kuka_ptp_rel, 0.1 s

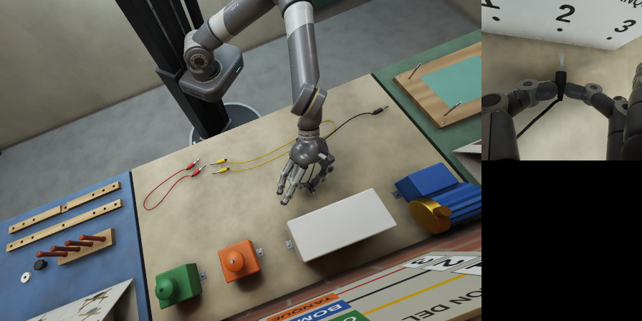R joints -36 57 -77 102 51 39 57, 680 -287 48, 35 -52 -78, -63 -75 21, 8, tips 0 -18 158, 30 107 171, 0 13 160, -30 94 177. Torso joints 614. Base. Camera 686 -518 761, -33 26 -91, 85 50 -16

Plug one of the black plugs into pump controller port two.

PTP_REL {A1 0.20, A2 0.22, A3 0.05, A4 -0.42, A5 -0.12, A6 0.22, A7 0.19}
GRIP(0.0)
SET_middle({middle_x 0.0, middle_y -1.1, middle_z 0.1})
SET_ring({ring_x 0.0, ring_y 1.6, ring_z -0.4})
